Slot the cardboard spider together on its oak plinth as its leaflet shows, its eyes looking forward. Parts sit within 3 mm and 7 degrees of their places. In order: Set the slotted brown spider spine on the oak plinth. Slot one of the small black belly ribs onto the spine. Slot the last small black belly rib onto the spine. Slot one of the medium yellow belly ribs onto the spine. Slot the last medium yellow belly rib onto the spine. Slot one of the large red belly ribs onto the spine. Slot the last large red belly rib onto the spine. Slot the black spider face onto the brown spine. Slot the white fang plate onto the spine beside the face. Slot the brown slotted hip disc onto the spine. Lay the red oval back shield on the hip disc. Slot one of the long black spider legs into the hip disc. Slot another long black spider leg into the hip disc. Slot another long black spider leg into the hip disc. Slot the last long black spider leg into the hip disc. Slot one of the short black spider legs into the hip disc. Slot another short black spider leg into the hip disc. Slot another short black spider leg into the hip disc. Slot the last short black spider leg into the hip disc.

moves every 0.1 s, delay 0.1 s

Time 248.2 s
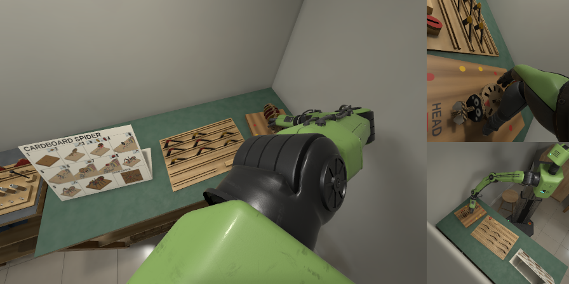C559 R589684382514596524418498557096t515491624i523602626m506602626r490540566e585587312 E448558

R499475499e500477501
R499479498e500479499
R499486499e500486498
hold
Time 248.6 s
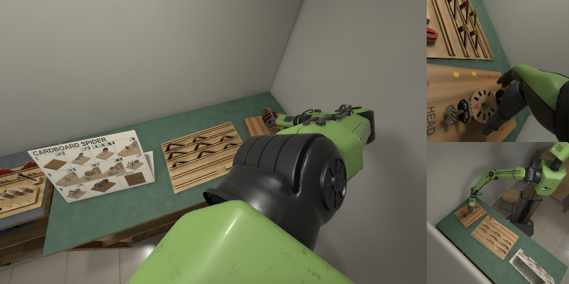C558 R589684382514596524418498557096t515491624i523602626m506602626r490540566e586587312 E448558

hold
Ri500501500
Rm500498500
Rt500499500i497501500m499478496
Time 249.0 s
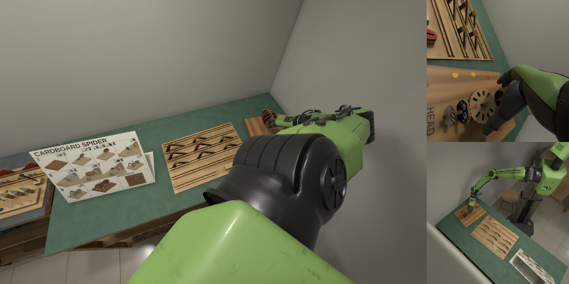C559 R589684382514596524418498557096t515491624i523603625m506602626r490540566e586586312 E448558

Rt500498499i494502499m498457481
Rt500497499i493503498m500450460
Rm501466456
Ri497501499m502486470
